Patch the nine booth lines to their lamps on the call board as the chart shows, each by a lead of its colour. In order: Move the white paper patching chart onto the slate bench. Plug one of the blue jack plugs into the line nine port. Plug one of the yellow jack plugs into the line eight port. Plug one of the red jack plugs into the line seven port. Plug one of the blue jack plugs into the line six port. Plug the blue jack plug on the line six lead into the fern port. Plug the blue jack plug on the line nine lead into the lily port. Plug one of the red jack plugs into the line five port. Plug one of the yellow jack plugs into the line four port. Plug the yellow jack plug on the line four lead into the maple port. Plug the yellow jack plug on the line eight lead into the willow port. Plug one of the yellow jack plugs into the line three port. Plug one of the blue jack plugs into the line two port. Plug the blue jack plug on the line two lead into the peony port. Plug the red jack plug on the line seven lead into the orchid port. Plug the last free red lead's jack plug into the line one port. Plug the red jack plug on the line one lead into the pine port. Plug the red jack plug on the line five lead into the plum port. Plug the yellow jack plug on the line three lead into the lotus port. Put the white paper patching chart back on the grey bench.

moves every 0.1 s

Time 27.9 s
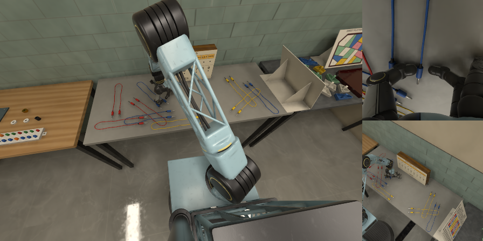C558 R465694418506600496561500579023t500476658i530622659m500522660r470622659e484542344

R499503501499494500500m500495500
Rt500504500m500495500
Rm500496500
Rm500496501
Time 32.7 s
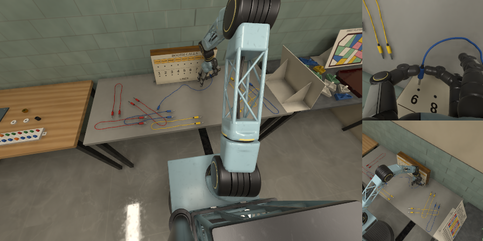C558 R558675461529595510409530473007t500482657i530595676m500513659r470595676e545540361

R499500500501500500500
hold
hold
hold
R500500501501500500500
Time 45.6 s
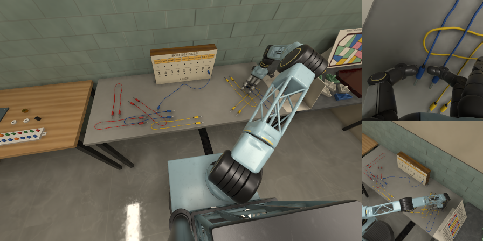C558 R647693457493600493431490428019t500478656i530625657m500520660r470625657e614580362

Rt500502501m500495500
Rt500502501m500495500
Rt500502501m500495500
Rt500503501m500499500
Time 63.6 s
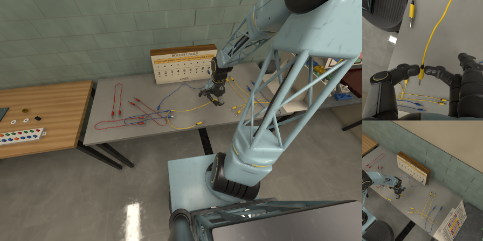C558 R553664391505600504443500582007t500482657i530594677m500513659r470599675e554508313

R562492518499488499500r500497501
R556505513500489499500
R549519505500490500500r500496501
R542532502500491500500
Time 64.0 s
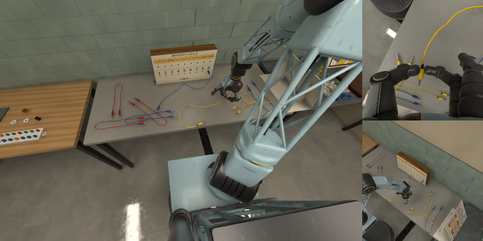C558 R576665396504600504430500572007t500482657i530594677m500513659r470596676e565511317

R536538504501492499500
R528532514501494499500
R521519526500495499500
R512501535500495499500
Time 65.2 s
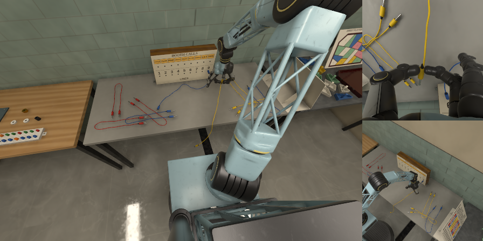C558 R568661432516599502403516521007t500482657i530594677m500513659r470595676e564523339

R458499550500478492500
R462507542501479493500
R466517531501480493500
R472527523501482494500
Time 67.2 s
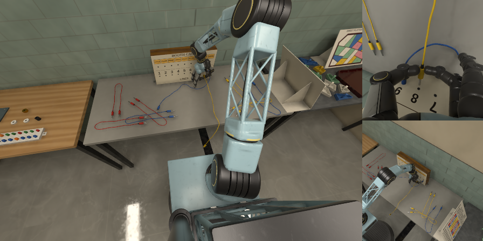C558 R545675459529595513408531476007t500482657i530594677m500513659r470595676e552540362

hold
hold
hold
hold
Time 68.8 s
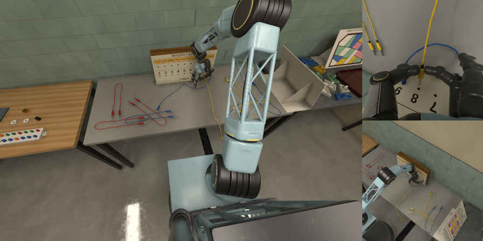C558 R545675459529595513408531476007t500482657i530594677m500513659r470595676e552540362

hold
hold
hold
hold
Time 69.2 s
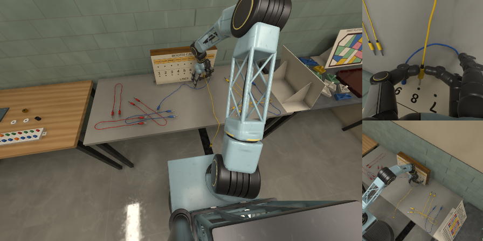C558 R545675459529595513408531476007t500482657i530594677m500513659r470595676e552540362

hold
hold
hold
hold
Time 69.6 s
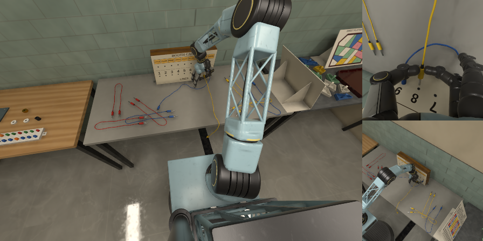C558 R545675459529595513408531476007t500482657i530594677m500513659r470595676e552540362

hold
hold
hold
hold
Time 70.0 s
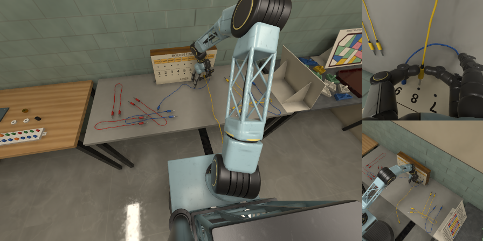C558 R545675459529595513408531476007t500482657i530594677m500513659r470595676e552540362

hold
hold
hold
hold
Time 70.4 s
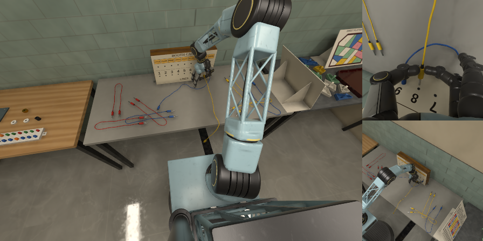C558 R545675459529595513408531476007t500482657i530594677m500513659r470595676e552540362

hold
hold
hold
hold
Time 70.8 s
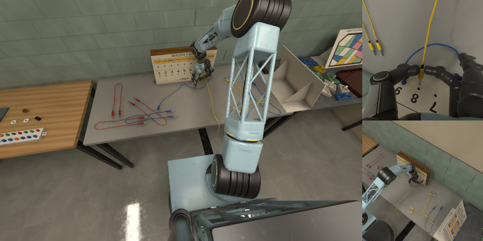C558 R545675459529595513408531476007t500482657i530594677m500513659r470595676e552540362

hold
hold
hold
hold
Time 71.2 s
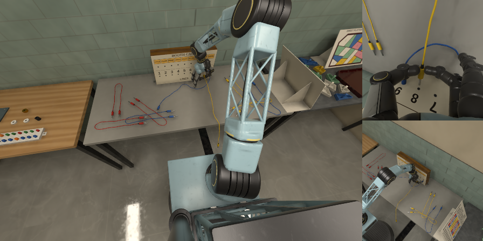C558 R545675459529595513408531476007t500482657i530594677m500513659r470595676e552540362

hold
hold
hold
hold
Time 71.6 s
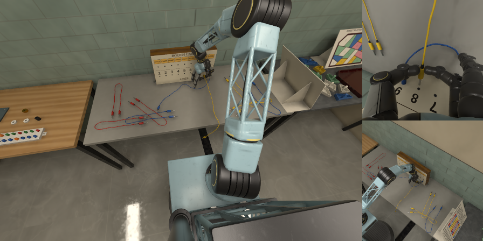C558 R545675459529595513408531476007t500482657i530594677m500513659r470595676e552540362

hold
hold
hold
hold
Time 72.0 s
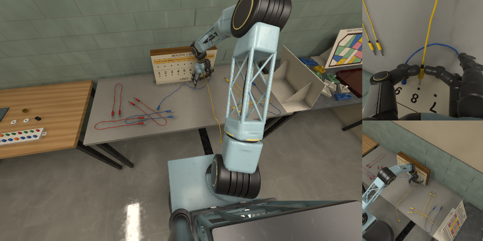C558 R545675459529595513408531476007t500482657i530594677m500513659r470595676e552540362

hold
hold
hold
hold
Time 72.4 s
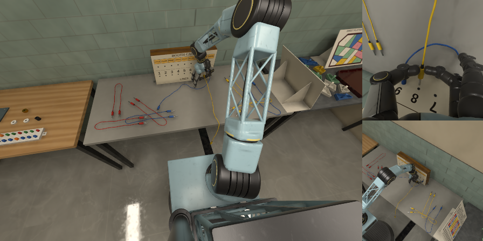C558 R545675459529595513408531476007t500482657i530594677m500513659r470595676e552540362

hold
hold
hold
R499499502499501500500
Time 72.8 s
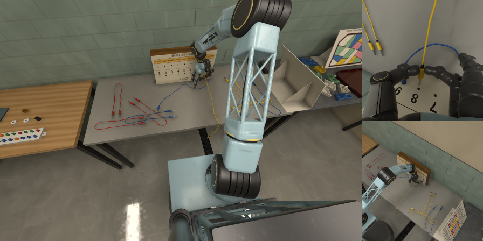C558 R545675459529595513408531476007t500482657i530594677m500513659r470595676e552540362

R499499505499502500500
R499500506
R499500506
R499500505
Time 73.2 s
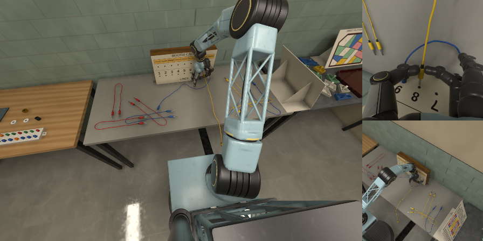C558 R544675461529595512408531477007t500482657i530594677m500513659r470595676e552542363

R499500506
R499500506
R499501505
R499502504
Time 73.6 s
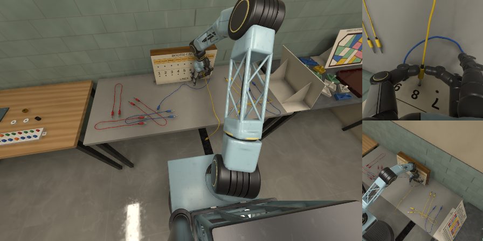C558 R544675464529595512408531477007t500482657i530594677m500513659r470595676e552544365

R500502504
R500500505
R499499505
R499499505
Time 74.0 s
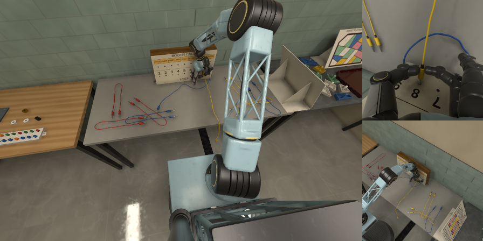C558 R544675466529595512408531477007t500482657i530594677m500513659r470595676e551545366

R499500505501500500500
R499500506
R499500507501499500500
R499500506
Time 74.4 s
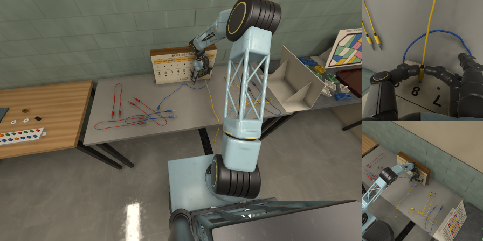C558 R543675468529595513408531477007t500482657i530594677m500513659r470595676e551546367

hold
R500500500
hold
hold
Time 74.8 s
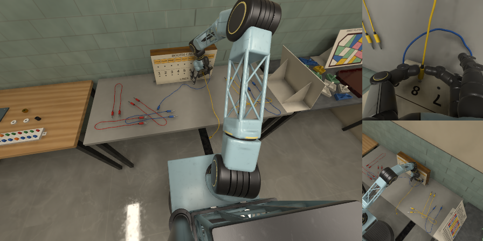C558 R543675468529595513408531477007t500482657i530594677m500513659r470595676e551546366

hold
hold
hold
hold
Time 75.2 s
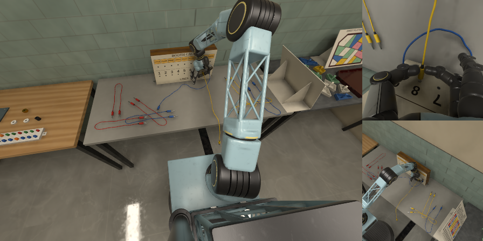C558 R543675468529595513408531477007t500482657i530594677m500513659r470595676e551546366

hold
hold
R500501499t500506497m500490495
R501501498501499500500t500499500m500499500
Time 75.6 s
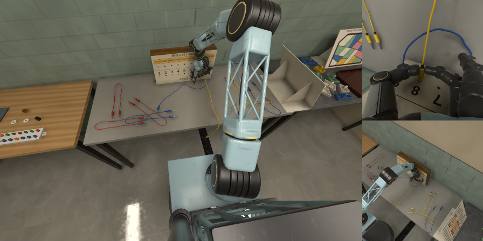C558 R543675468529595513408531477007t500482657i530594677m500513659r470595676e551546366

R502501497503497501500m500501500
R502502496504495502500
R503503495505494502500t500499500
R502504495504495502500i500502499m500501500r500502499
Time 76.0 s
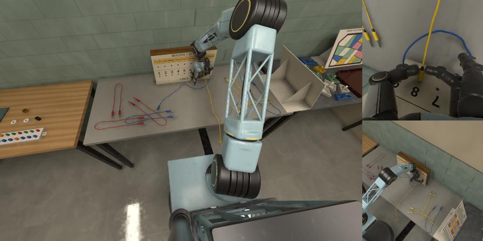C558 R544676467526594520409531473011t500480657i530594677m500515660r470595676e552542363

R501502497503497501500t500496500m500503500
R500501499
Rt500497500i500503499r500503499
Rt500500501i500515492m500502500r500515492
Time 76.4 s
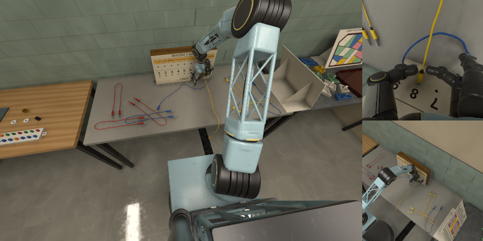C558 R544676466525594523409531471017t500477657i530596676m500518660r470597675e553541362

Ri500519489m500502500r500520489
Rt500502501i500525483m500500501r500521487
Rt500505500m500496500r500517488
Rt500506500m500495500
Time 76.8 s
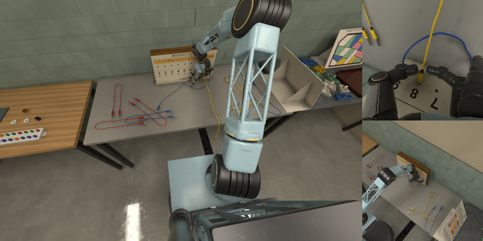C558 R544676466525594523409531471016t500479658i530621660m500518660r470620662e553541362

Rm500495500
Rt500499500m500495500
Rm500495500
Rt500500499m500499499
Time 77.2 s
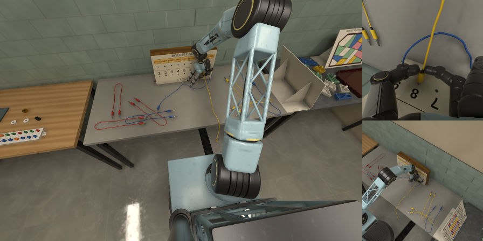C558 R544676466525594523409531471009t500481658i530623659m500513660r470623659e553541362

Rt500505497i500499501m500493495r500499500
Rt500508496i500494505m500491494r500495504
Ri500491508r500491507
R500500501t500507497i500491507r500492506
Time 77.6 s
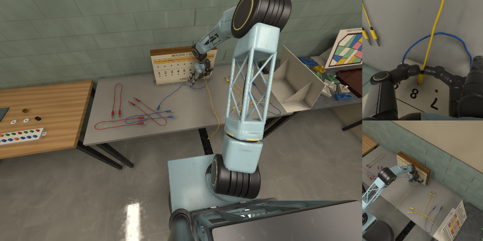C558 R544676466525594523409531471005t500483657i530619662m500511659r470615665e553541362

Ri500492506m500491496r500495504
Ri500494505r500498501
R499499503t500508497m500488494
R499499505t500509495i500499500m500486492
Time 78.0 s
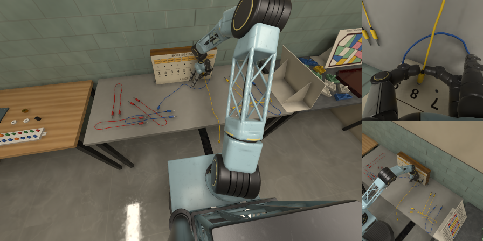C558 R544676466525594523409531471005t500483657i530608670m500511659r470608670e553541362

R499500507t500511495i500498501m500483491r500496502
R498500508t500512494i500495503m500481489r500494504
R497500509t500513493i500494504m500479487r500493504
R497499510m500478487r500495503
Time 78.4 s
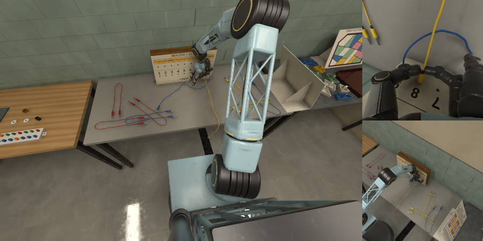C558 R544676468525594523409531471003t500485657i530605672m500511659r470604673e553542364

R497500510t500513493r500498501
R497499510i500500499r500498501
R497500509500500501500
R497500510i500500499
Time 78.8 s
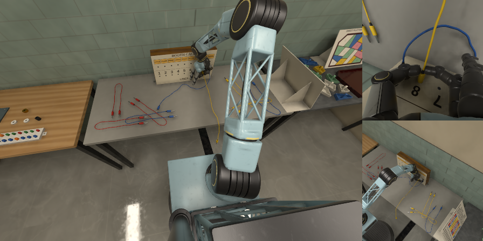C558 R544676470525594523409531472003t500485656i530602673m500511659r470601674e553544365

R497500513501500501500i500496502r500498501
R497499515501500500500i500494503
R500501501499500500500
hold
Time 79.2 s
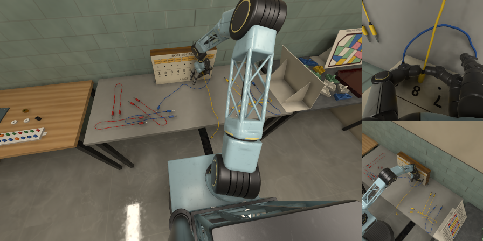C558 R544676470524594524409531472003t500485656i530597675m500511659r470599675e553543364

Ri500497501r500499500
hold
hold
Rr500498501
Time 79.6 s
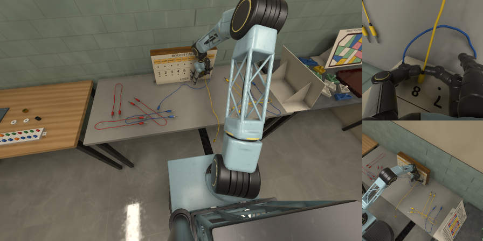C558 R544676469524594523409531472002t500485656i530594676m500511659r470598675e553543364

hold
hold
hold
hold
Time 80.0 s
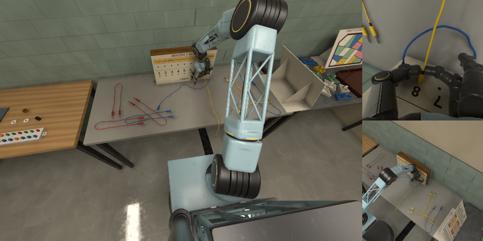C558 R544676469524594523409531472002t500485656i530594676m500511659r470596676e553543364

hold
hold
hold
hold
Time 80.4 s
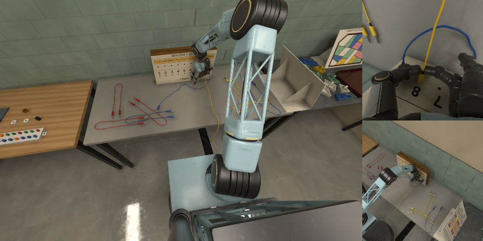C558 R544676469525594523409531472002t500485656i530594676m500511659r470596676e553543364

hold
hold
hold
hold
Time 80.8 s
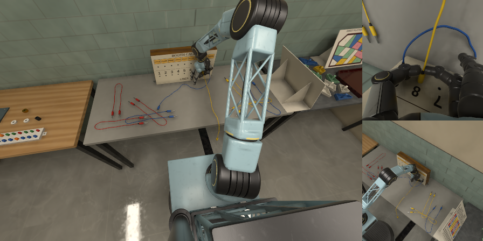C558 R544676469525594523409531472002t500485656i530594676m500511659r470596676e553543364

hold
hold
hold
hold
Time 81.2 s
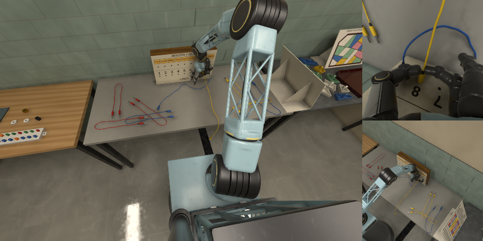C558 R544676469525594523409531472002t500485656i530594676m500511659r470596676e553543364

hold
hold
hold
hold
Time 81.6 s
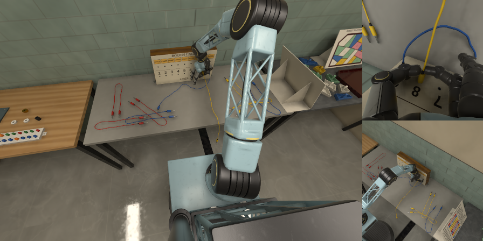C558 R544676469525594523409531472002t500485656i530594676m500511659r470596676e553543364

hold
hold
hold
hold
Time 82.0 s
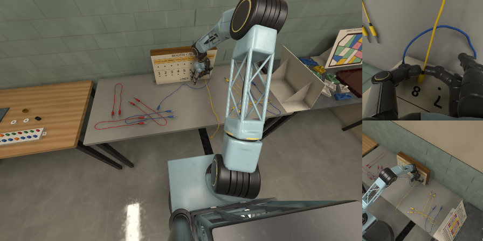C558 R544676469525594523409531472002t500485656i530594676m500511659r470596676e553543364

hold
hold
hold
hold
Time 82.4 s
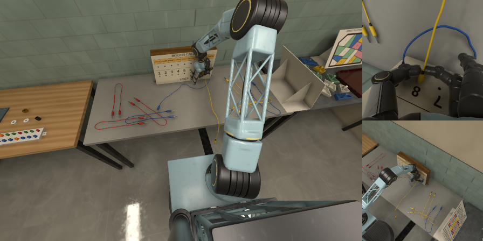C558 R544676469525594523409531472002t500485656i530594676m500511659r470596676e553543364

hold
hold
hold
hold
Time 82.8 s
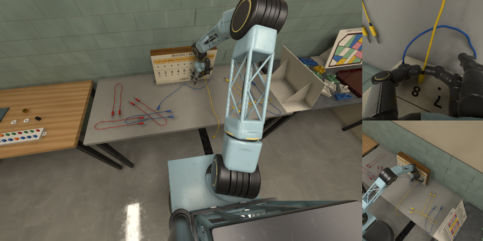C558 R544676469525594523409531472002t500485656i530594676m500511659r470596676e553543364

hold
hold
hold
hold
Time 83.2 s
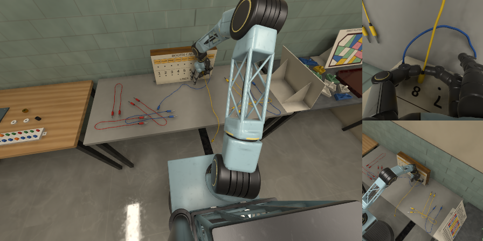C558 R544676469525594523409531472002t500485656i530594676m500511659r470596676e553543364

hold
hold
hold
hold
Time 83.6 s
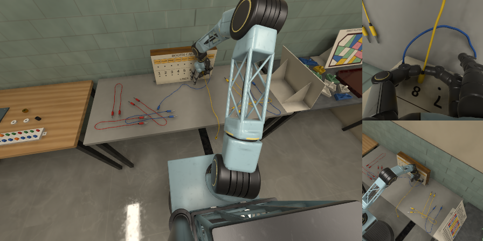C558 R544676469525594523409531472002t500485656i530594676m500511659r470596676e553543364

hold
hold
hold
hold
